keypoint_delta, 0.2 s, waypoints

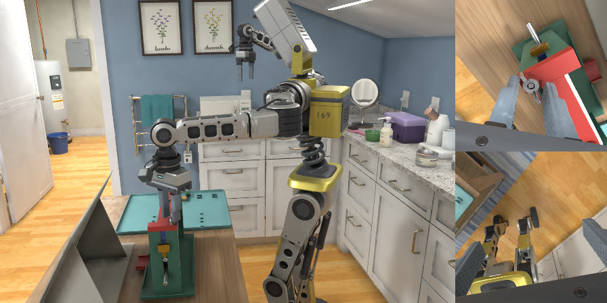R 82 153 1734, 0 100 0, 47 0 88, 110. L -149 401 821, 0 100 0, -79 0 61, 27. Base. Camera 635, -1 28 96, 100 2 0

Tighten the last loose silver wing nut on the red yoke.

R500500500 L500500500506500495494500504
